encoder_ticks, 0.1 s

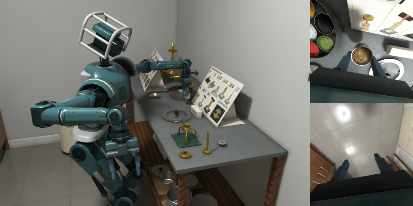R joints 67 111 -59 107 -96 85 -111, 300 -609 1002, 18 -28 -94, 94 34 7, 76. L joints 48 74 -40 93 -100 98 36, 428 476 898, 1 0 -100, 39 -92 1, 56. Torso joints 341. Base. Camera 545 -1384 1621, -16 90 -40, 98 18 0
2806,3313,1374,3268,959,3016,788,76,2590,2892,1594,3102,907,3168,2454,56,341,0,0,2048

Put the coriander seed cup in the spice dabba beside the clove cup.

2806,3313,1374,3268,959,3017,788,76,2610,2932,1610,3078,934,3200,2312,47,341,0,0,2048
